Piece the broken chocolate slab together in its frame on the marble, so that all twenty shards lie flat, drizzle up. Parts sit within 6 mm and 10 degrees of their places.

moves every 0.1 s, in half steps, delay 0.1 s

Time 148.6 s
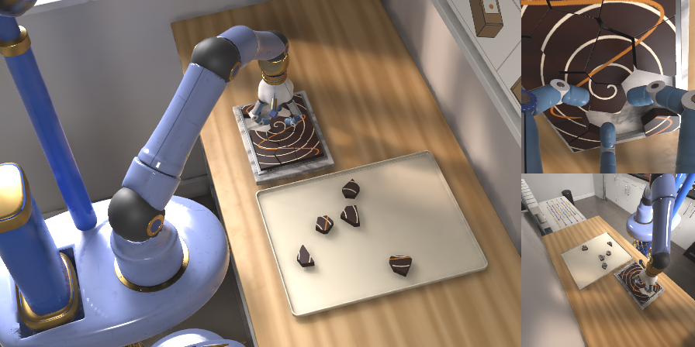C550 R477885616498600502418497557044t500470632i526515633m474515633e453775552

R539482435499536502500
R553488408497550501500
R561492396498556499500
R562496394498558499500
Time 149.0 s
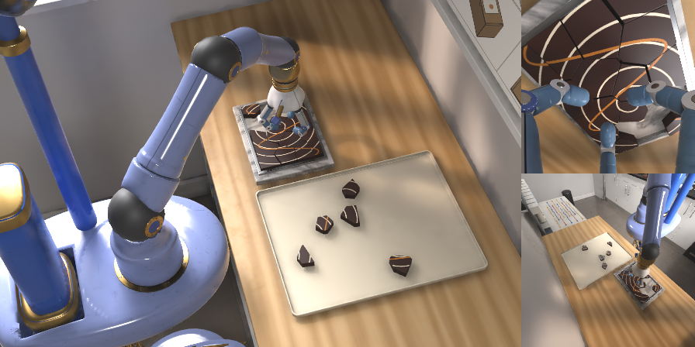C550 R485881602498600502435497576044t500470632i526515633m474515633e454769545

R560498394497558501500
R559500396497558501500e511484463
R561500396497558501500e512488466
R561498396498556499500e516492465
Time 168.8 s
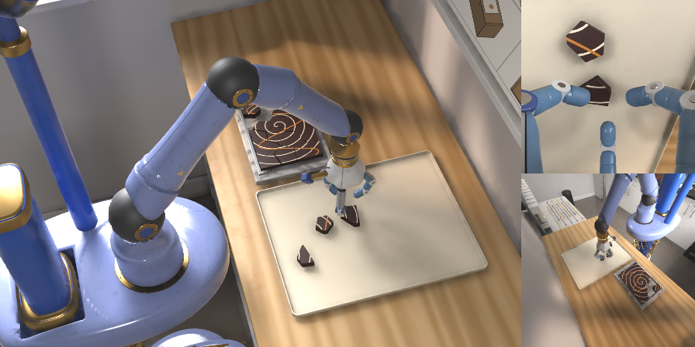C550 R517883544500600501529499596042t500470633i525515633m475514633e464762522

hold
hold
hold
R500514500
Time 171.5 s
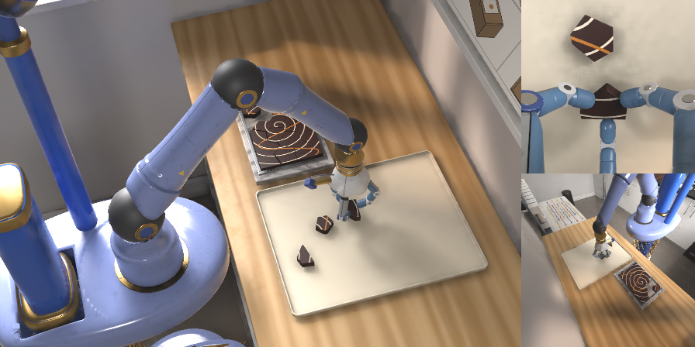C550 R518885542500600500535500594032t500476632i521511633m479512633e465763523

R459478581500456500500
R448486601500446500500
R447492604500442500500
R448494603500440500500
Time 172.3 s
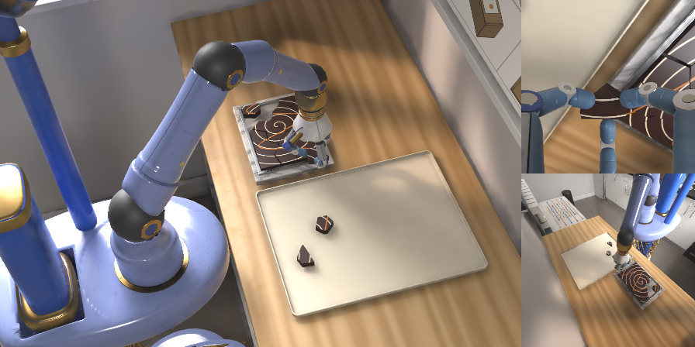C550 R498879581500600500461500592032t500476632i521511632m479512633e456763535

R447500604502442501500e486526548
R448500603500442500500
R447502604500442500500i490498495m509494494
R447502604502442501500
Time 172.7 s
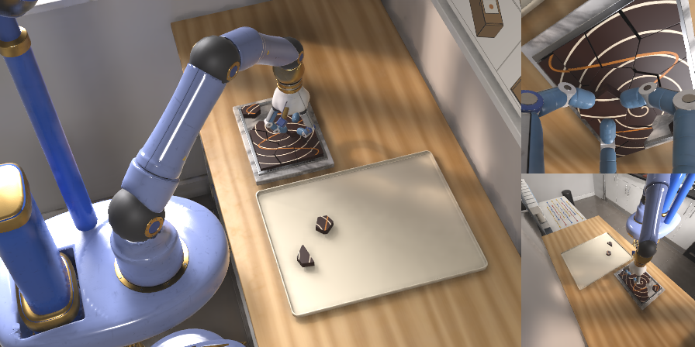C550 R485879604500600500425500567032t500476632i521511632m479512633e453769546

R447504604502442501500
R453504587501452498500
R469504559503468499500
R485502531503482499500
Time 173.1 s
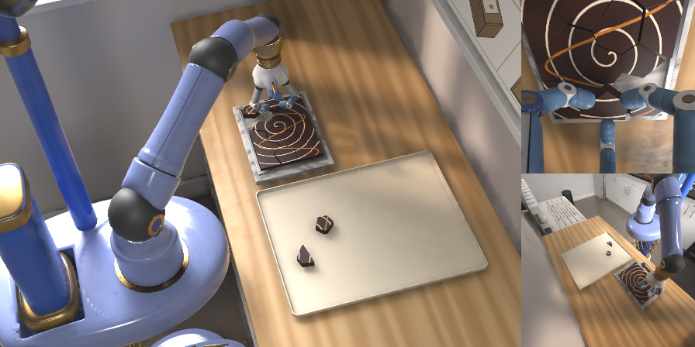C550 R474880625500600499405500531032t500476632i520511632m479512633e451780557

R494500511
hold
hold
hold
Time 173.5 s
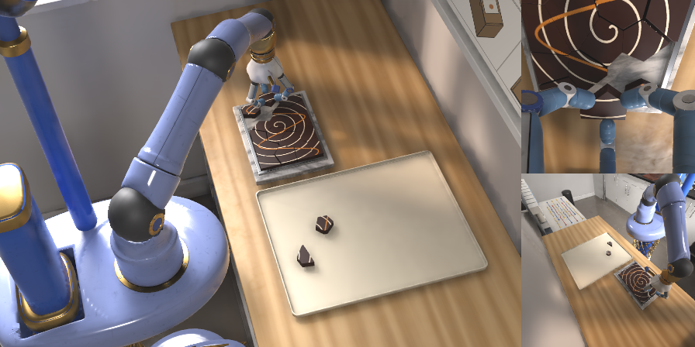C550 R471880630501600500403501523032t500476632i520511632m479512633e450782559

hold
R499508496509504503500
R500518494517506506500
R500520494513504505500
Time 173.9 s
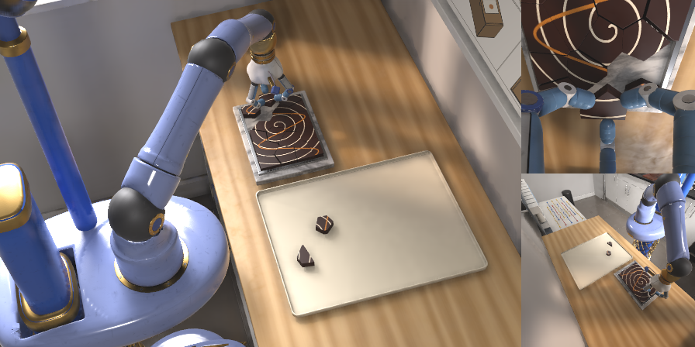C550 R471881629500600503403499524032t500476632i520511632m479512633e451781558

R499520497
R500518500t500503499i494499497m507495495
R503516499
R502510501
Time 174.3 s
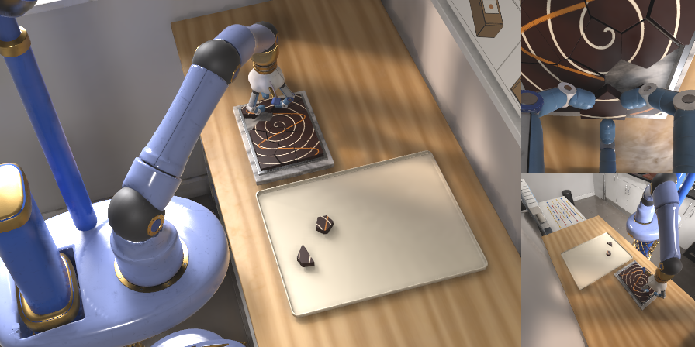C550 R471886629498600509403496526032t500476632i520511632m479511633e453781557

R501504503
hold
hold
Rt500502499i496500499m505496497
R502498501t500501500i498500500m502499499
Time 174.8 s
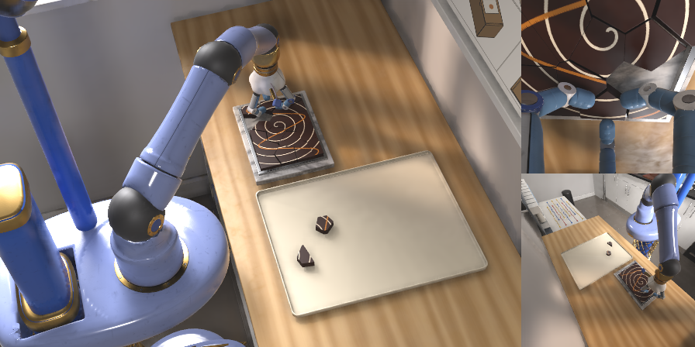C550 R472887629498600509403496526032t500476632i520511632m478511633e453782557

Rt500499500i501500500m499500500
Rt500498500i501501500m499501500
Rt500497500i502501499m498501500
Rt500496500i504503500m496503500
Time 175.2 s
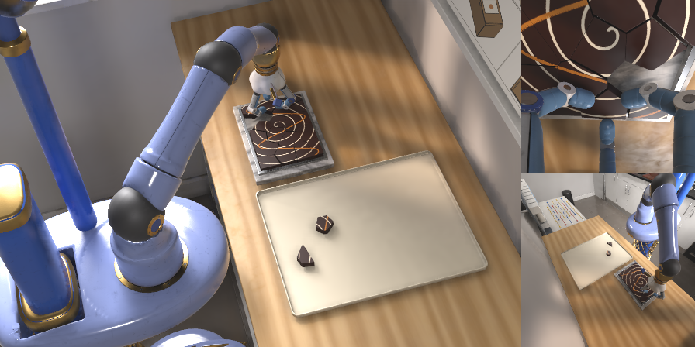C550 R472887629498600509403496526033t500475632i521511632m478511633e453782557

Rt500496500i504503500
hold
Ri502501500
hold
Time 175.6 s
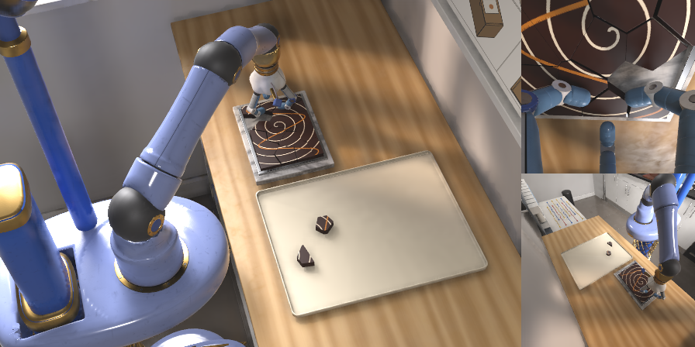C550 R472887629498600509403496526043t500470632i525514632m474514633e453782557

R498496499
R499488497
R501480496
R507476481499512502500
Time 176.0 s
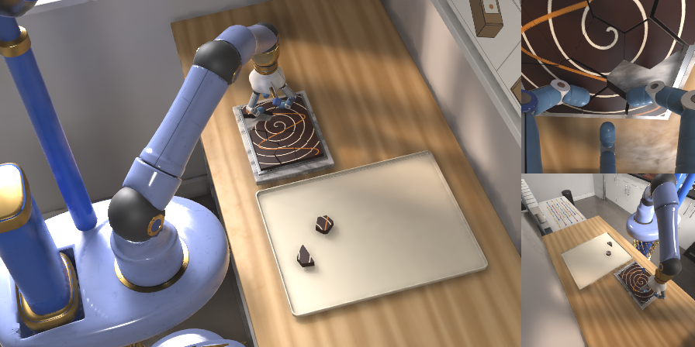C550 R472885629498600509403496526044t500470632i526515632m474514633e453781557

R512476460497526503500
R525480422497550503500
R537486388496572505500
R539492374496580505500
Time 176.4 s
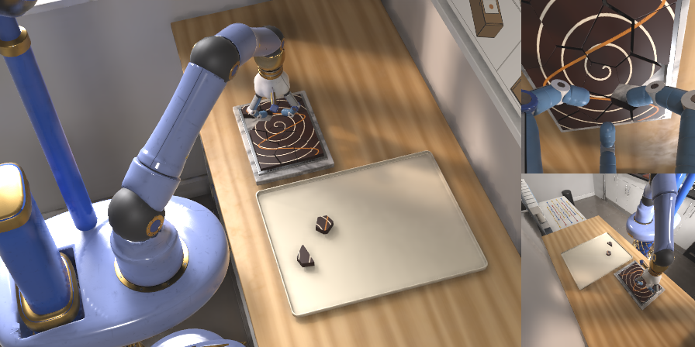C550 R476881616498600508415494552044t500470632i526515632m474514633e453774551

R540496372494582504500
R540498372494582504500
R541500370494582504500e492464457
R539500370494584504500e492470461
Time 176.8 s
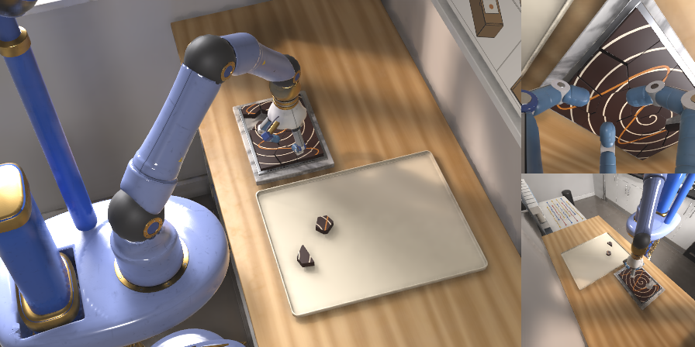C550 R485880588499600506462494592044t500470632i526515632m474514633e452762538

R537500373495582502500e497474461
R540502372495582502500e502480463
R540504372495582502500e505486466
R540506372496582501500e510492470
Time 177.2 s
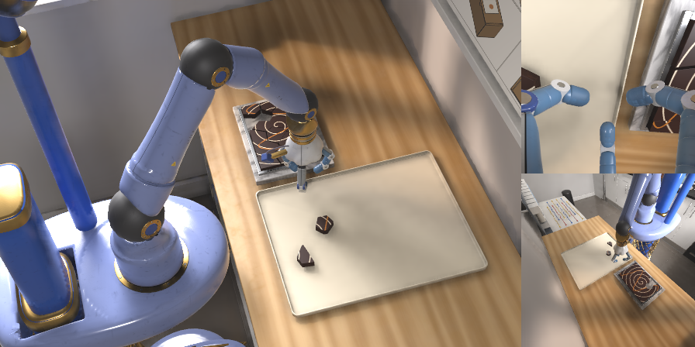C550 R495881560500600503524497597044t500470632i526515632m474514633e452756529

R537508380496578501500
R529510411496558501500
R517510445498536499500
R507506475498516499500
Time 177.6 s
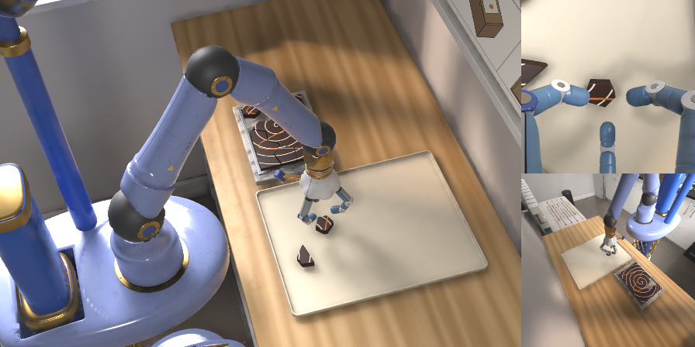C550 R502883538500600501568499573044t500470632i526515632m474514633e455755523

R503502492498504499500
hold
hold
R500514500
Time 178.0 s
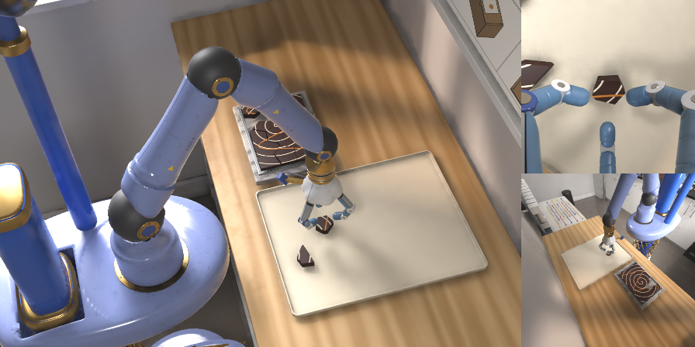C550 R503884536501600501572499570044t500470632i526515632m474514633e456755522

R500530500499498502500
R499532502
R499524502
R500518500
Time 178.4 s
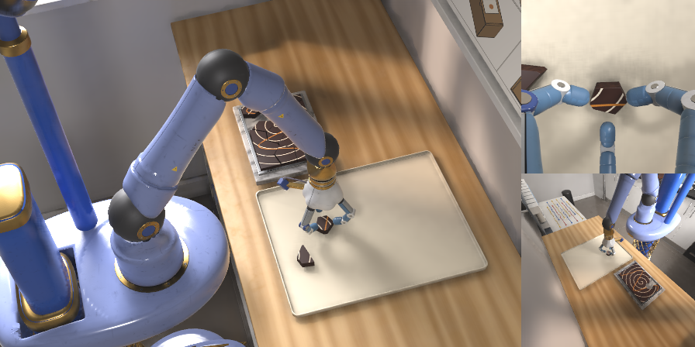C550 R503889536500600500571500570044t500470632i526515632m474514633e459758524

R501512498
R500506500
R498502499
hold
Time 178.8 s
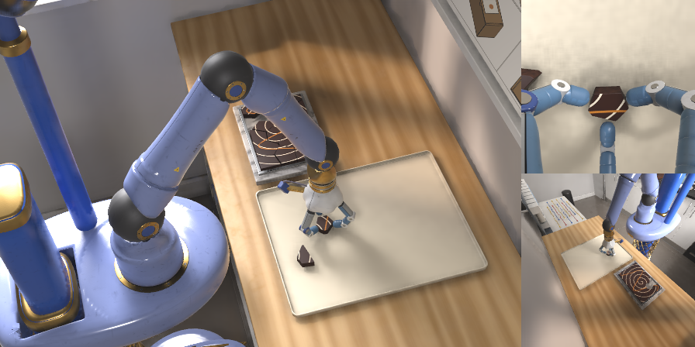C550 R503892536500600500571500570044t500470632i526515632m474514633e461760524

hold
Rt500504500i498499500m503499500
Rt500506500i496498500m505498500
Rt500506500i496498500
Rt500504500i496498500m505497500
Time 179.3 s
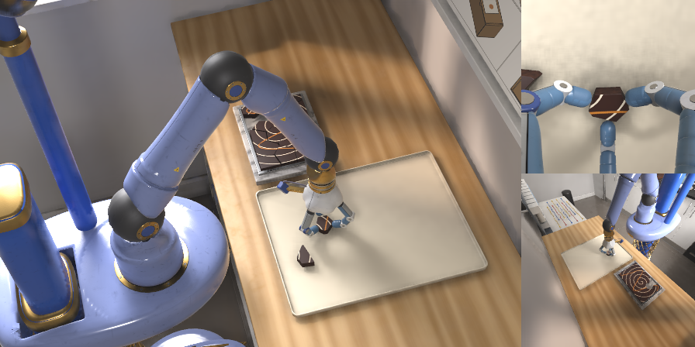C550 R503892536500600500571500570039t500473632i524514632m476514633e461760524

Rt500503500i496498500m504497500
Rt500499499i498499499m502499498
Rt500501498i496497497m505497496
hold
R500498500
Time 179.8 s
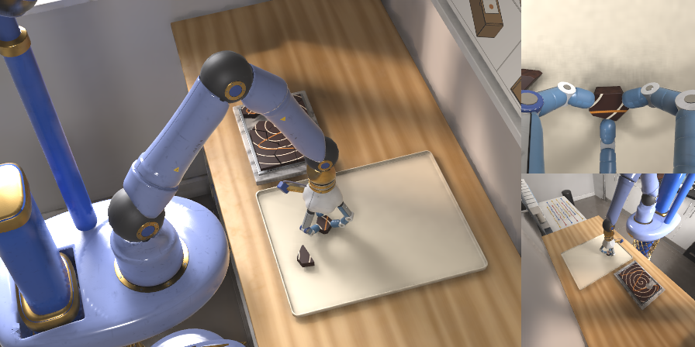C550 R503891536500600500571500570033t500475632i522512632m479512633e461760524

R500492500t500503499i495498498
R500484500t500504498i494498497m506498497
R500472500t500505498i494497497m506497497
R499464502t500505497i493496496m507496496
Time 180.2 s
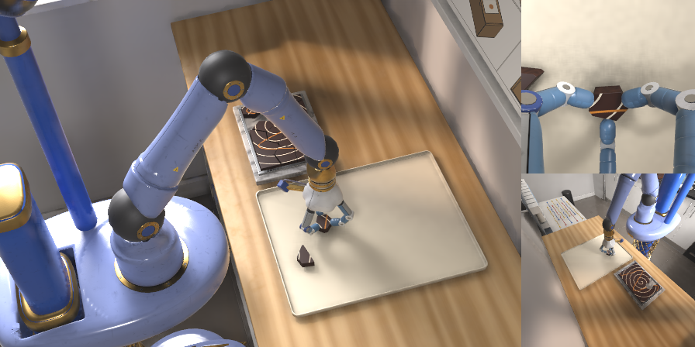C550 R503890536500600500571500570033t500475632i522512632m479512632e460759524

R494464517500492500500t500506497i492496496m508496496
R485468537500478500500
R473476573500458500500m508495496
R460482603500442500500
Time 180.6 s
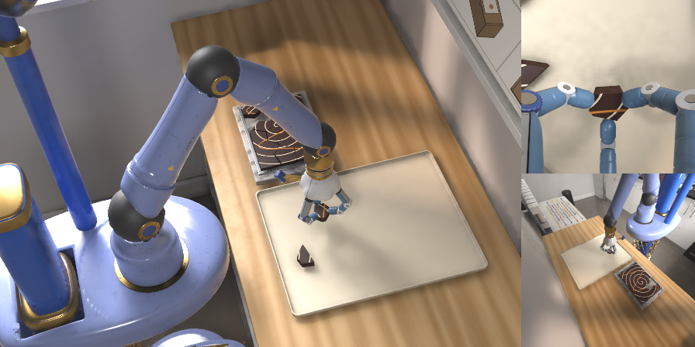C550 R501882540500600500565500576033t500475632i522512632m479512632e454755523

R456488614500436500500
R456492616500434500500i491495495
R456498616500434500500
R456500616499434502500e488520547
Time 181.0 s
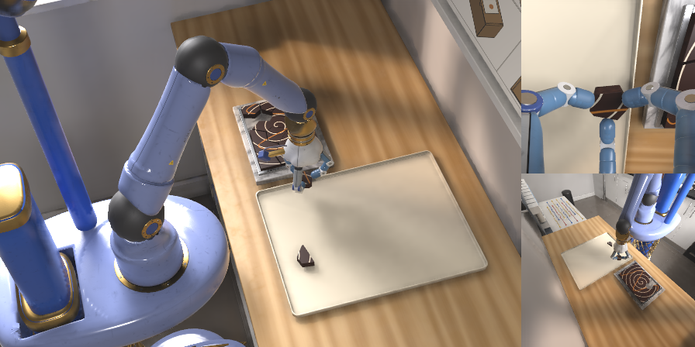C550 R492879563500600500524500597033t500475632i522512632m479511632e449755531

R456500616501434503500
R456500616502434501500
R456500616503434499500
R456502616503434499500
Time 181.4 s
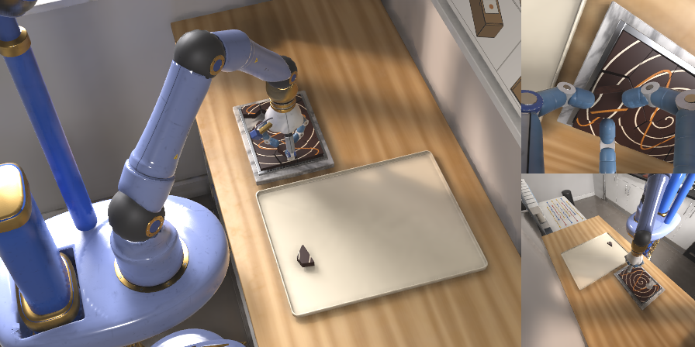C550 R481879589499600500473500596033t500475632i522512632m479511632e448760541

R455504618502434501500
R458504610502438501500
R467504582502452501500
R480504550503470499500
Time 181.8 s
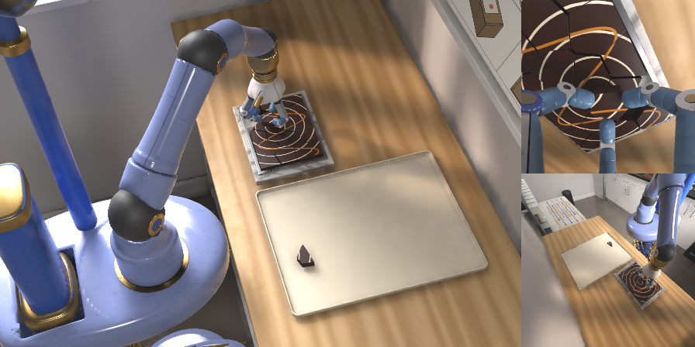C550 R471880614499600500430500572033t500475632i522512632m479511632e447770552

R490502522503488499500
hold
hold
hold
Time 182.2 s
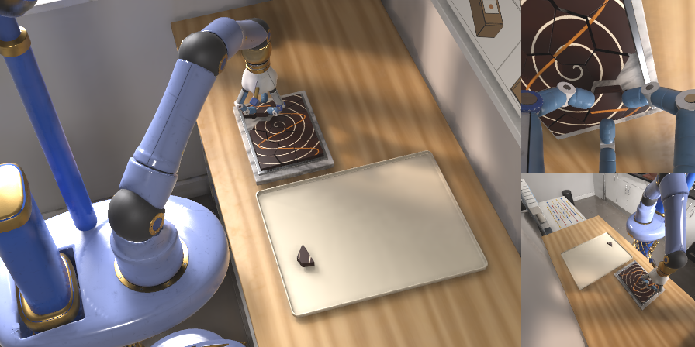C550 R468881621499600500421500561033t500475632i522512632m479511632e447774555

hold
R504508501501504503500
R503516503502508505500
R504520501i491494494m508497496
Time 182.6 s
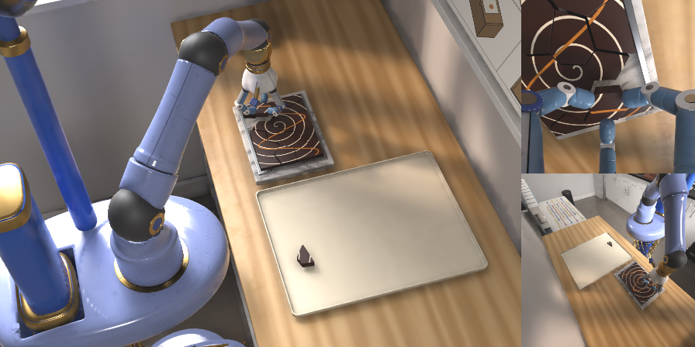C550 R468881621499600501422499563033t500475632i522512632m479511632e447774555

R501520498
R498520499
R500518500
R502510501
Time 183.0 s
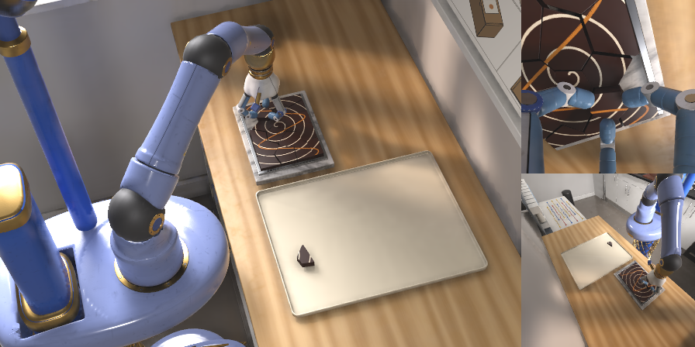C550 R468886621497600501424497564033t500475632i522512632m480511632e449777556

R504504499
hold
hold
R500498500
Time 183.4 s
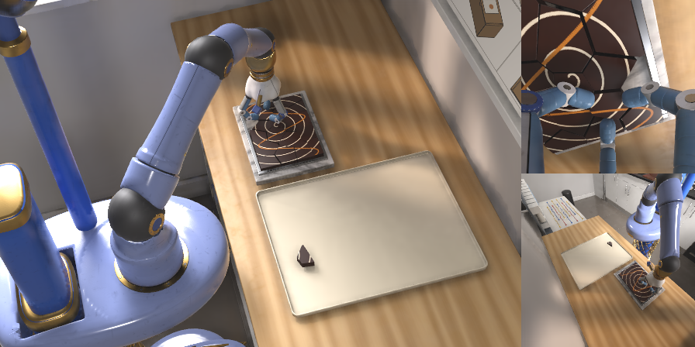C550 R469887621497600502424497564033t500475632i523512632m480511632e449778557

hold
Rt500504498i493495496m505498498
Rt500501499i497498499m502499499
R500498500t500499500i501500500m499500500
Rt500498500i501501500m499501500
Rt500498500i502501500m498501500
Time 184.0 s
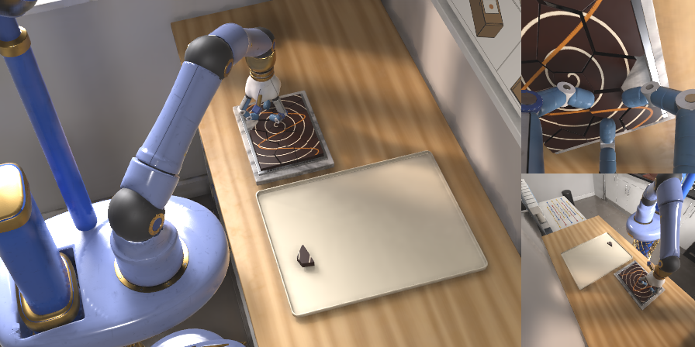C550 R469887621497600502424497564033t500475632i523512633m480511632e449778557

Ri501501500m497502500
R500498500i500501500
R500488500
R499478496500502500500
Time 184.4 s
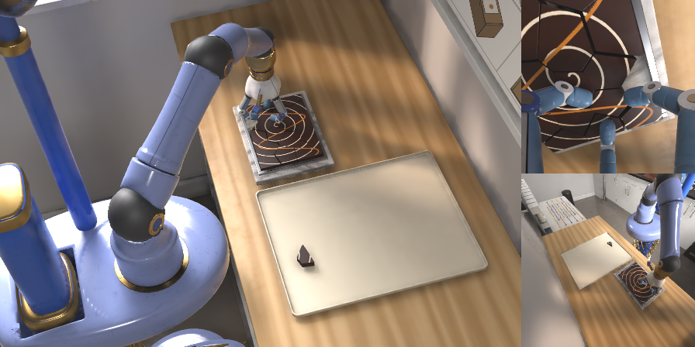C550 R469887621497600502424497564037t500473632i524513633m477512632e449778557

R503476480500514500500m500501500
R508478458499532502500
R515482420497560501500
R520486386497584501500e478436452
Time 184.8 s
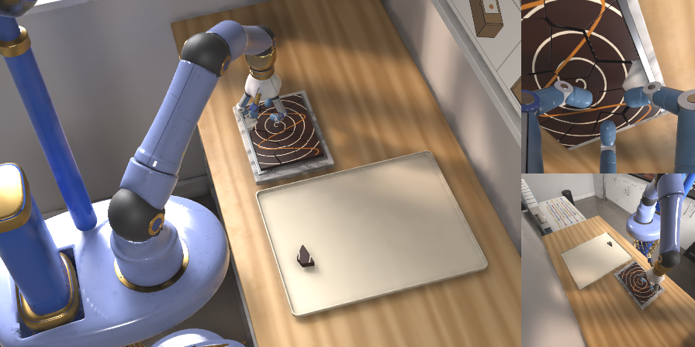C550 R470882617497600502432497573038t500473632i524513633m477513632e448773553

R522490370497596501500
R522496368496600501500
R524500369496600501500
R524500369496598501500
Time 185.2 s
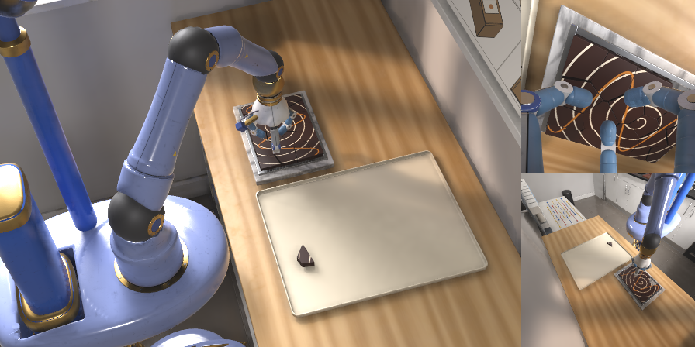C550 R475881590498600502495498600038t500473632i524513633m477514632e444759542

R524498369496598501500
R524498371497598501500
R522500370497598501500
R522500370496598501500
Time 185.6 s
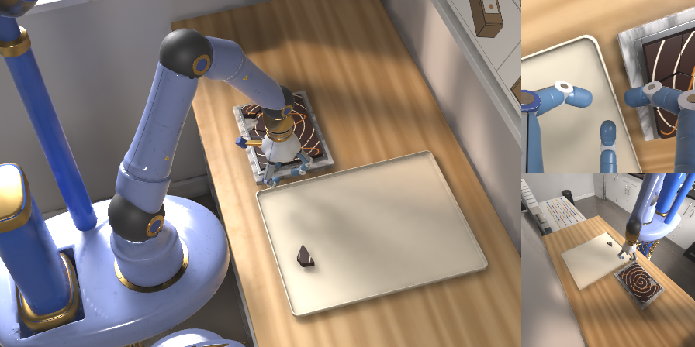C550 R481880562499600502565499576038t500473632i524513633m477514632e443752532

R525502371496598499500
R529504373496598499500
R532508371498598499500
R532510378498592499500
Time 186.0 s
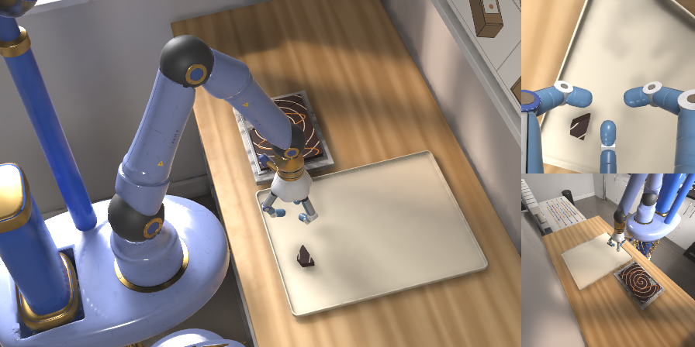C550 R487881533500600501599500511038t500473632i524513633m477514632e445749524

R515510408498568499500e523508489
R497510442498542499500e512504496
R493506472498520499500
hold
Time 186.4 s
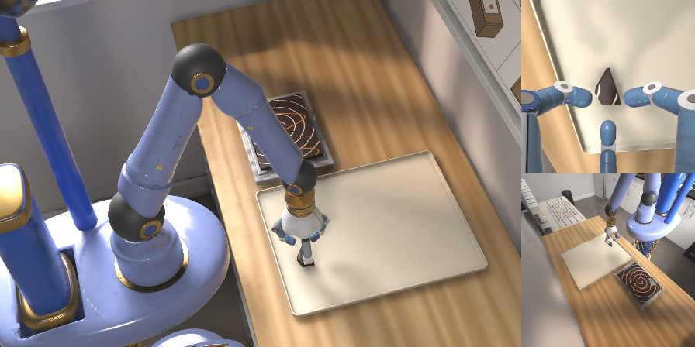C550 R491883513500600501591500459038t500473632i524513633m477514632e450750519

hold
hold
R502516501t500501500i499500500m501499500
R501530503
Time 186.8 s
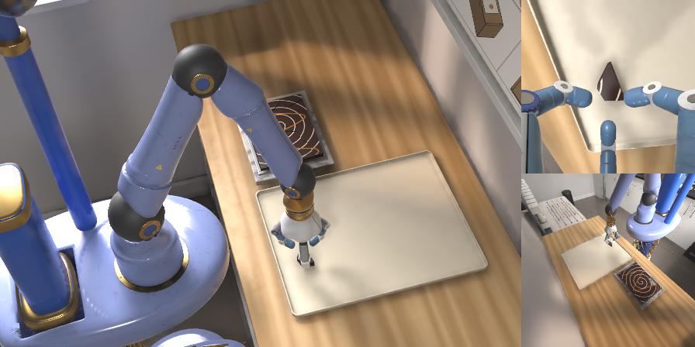C550 R491883512500600500590500456038t500473632i524513633m477514632e450750519

R501530503
R500524500
R500518500
R500512500500498500500
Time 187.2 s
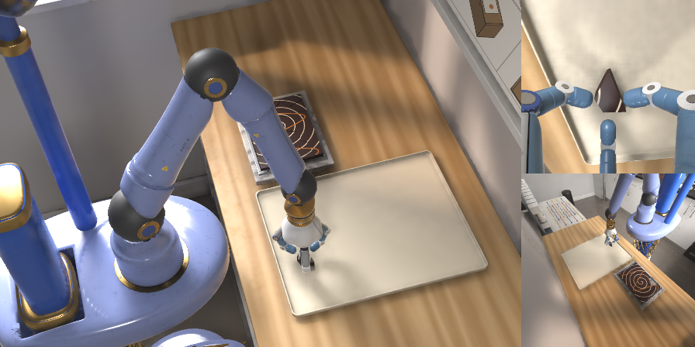C550 R491890512500600500590500456036t500474632i523513633m478513632e455754520

R500506500
hold
hold
Rt500502500i498499500m502499500
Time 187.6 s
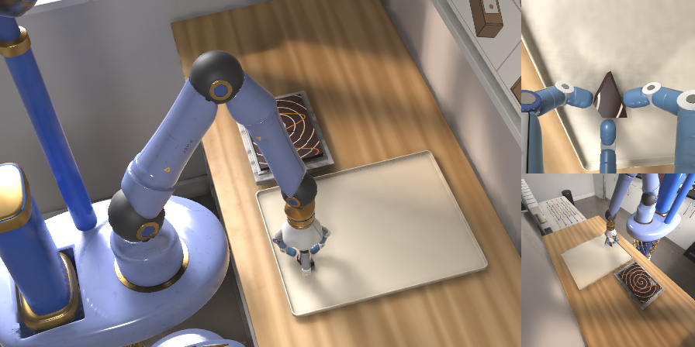C550 R491892512500600500590500457036t500474632i523513633m478513632e457755519

Rt500504500i496497500m504498500
Rm504498500
Rt500504500i496498500m504498500
Ri496498500m504498500
Rt500500501i496498500m501499500
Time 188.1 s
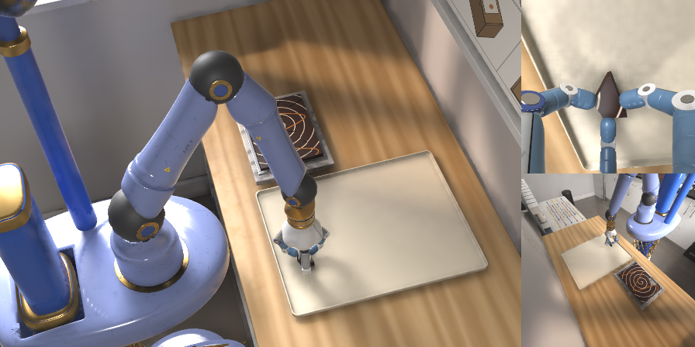C550 R491892512500600500590500457027t500478632i519511633m482511633e457755519

Rt500500499i497498498m503498498
Rt500502498i495497497m505497497
Ri496498497
R500492500i496498497
R500484500t500503498i495497496
R498472499t500504498i494497496m506497497
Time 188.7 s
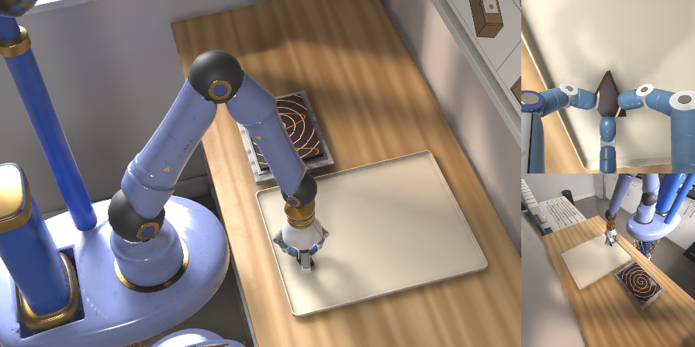C550 R491891512500600500590500457026t500478632i518510633m482510632e456754519

R499464502500498500500i494496496
R504464520500486500500
R506468544500470500500t500505497m506497496
R491476581499440502500m507496496
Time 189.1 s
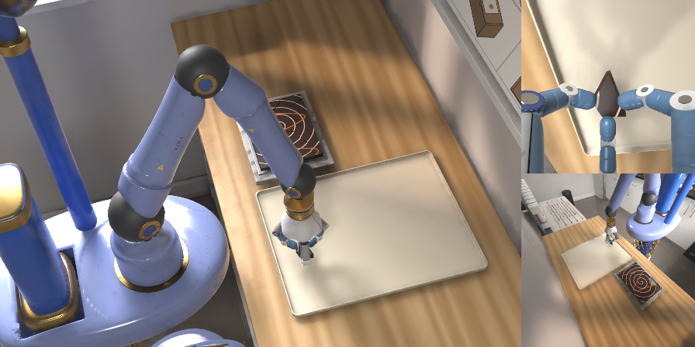C550 R491884514501600500592500461026t500478632i518510632m482510632e450751520

R472482613499414502500
R458488621500402500500t500506497i493495495m508496495
R454492622500400500500i492495495m508495495
R460496622502402501500
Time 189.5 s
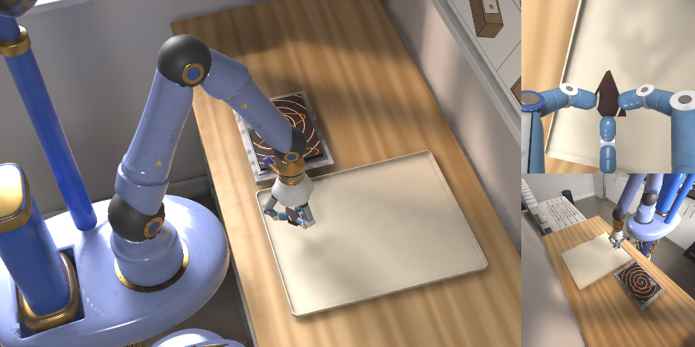C550 R485880536500600500598500519026t500478632i518510632m482510632e442748525

R464500623501402503500i492494495
R468500624502402501500
R467500626502402501500
R467500626502400501500e502526543
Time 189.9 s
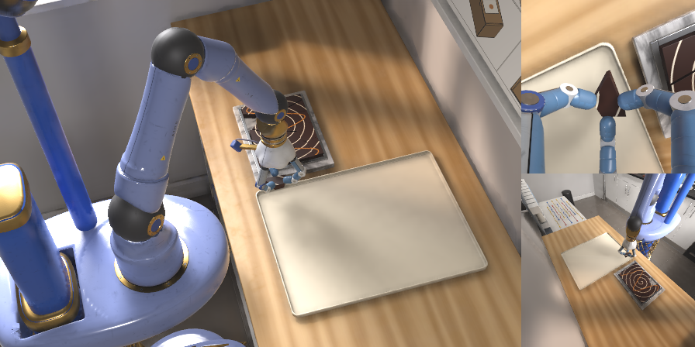C550 R476879563500600500558500582026t500478632i518510632m482510632e439751532

R467500626504402501500e504530544
R467502626504402501500
R468502624502402501500
R468502624502402501500
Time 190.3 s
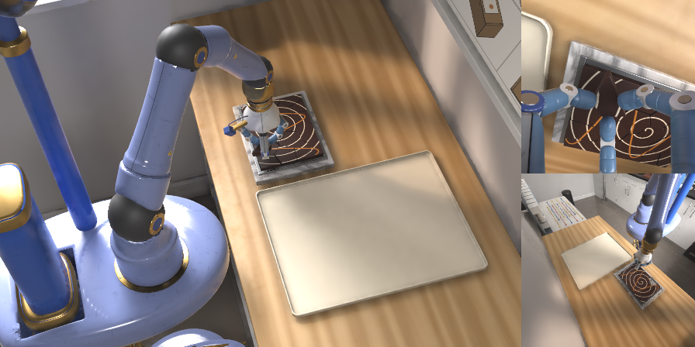C550 R468879591499600500485500599026t500478632i518510632m482510632e440757542

R469504620502406501500
R477506590503430499500
R486506552504458499500
R494502523504480501500
